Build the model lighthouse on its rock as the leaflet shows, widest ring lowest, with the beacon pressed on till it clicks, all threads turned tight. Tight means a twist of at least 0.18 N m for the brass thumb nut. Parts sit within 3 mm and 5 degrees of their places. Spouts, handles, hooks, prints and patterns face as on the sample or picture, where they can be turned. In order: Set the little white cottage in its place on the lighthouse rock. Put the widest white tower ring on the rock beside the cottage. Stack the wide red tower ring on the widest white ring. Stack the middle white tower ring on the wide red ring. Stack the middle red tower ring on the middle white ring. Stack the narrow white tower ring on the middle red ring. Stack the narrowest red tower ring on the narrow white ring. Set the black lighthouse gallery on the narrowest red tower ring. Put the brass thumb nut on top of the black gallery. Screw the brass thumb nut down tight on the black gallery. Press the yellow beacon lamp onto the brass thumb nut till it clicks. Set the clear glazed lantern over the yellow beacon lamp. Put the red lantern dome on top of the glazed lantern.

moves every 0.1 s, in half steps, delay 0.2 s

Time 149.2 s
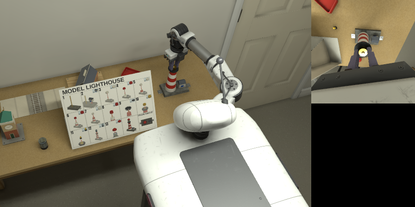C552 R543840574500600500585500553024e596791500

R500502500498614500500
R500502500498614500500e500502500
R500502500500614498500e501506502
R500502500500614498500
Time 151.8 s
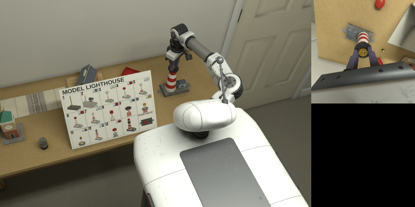C552 R543840574500600500440500420036e594784499

R500500500500436500500
R500500500500406500500
R500498500500394500500
R500498500500392500500
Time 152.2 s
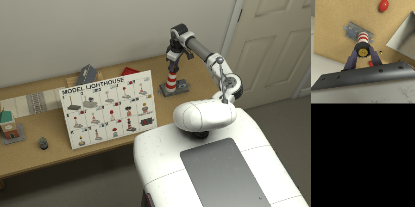C552 R543840574500600500457500410037e595785499

R500500500500392500500
R500500500500392500500
R500500500500392500500
R500500500500394502500
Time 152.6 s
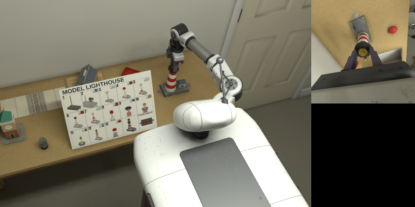C552 R543840574500600500532500405037e596789500

R500500500500394500500
R500500500500392500500
R500500500500392500500
R500500502500394500500
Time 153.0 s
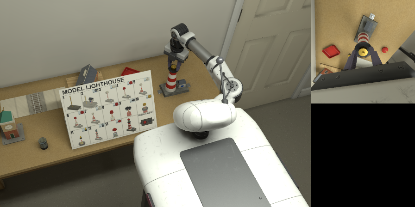C552 R544840574500600500589500454037e597793501

R500500500500394500500
R498500500500392500500
R498500500500392502500
R500500500500392500500
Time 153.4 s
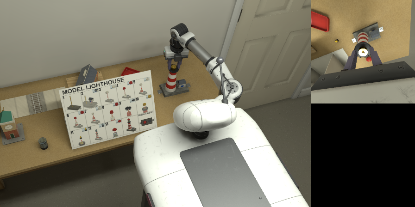C552 R544840574500600500596500529037e597797502

R500500500500392500500
R498500500500392500500
R500502500500394500500
R500500500500394500500e501492496
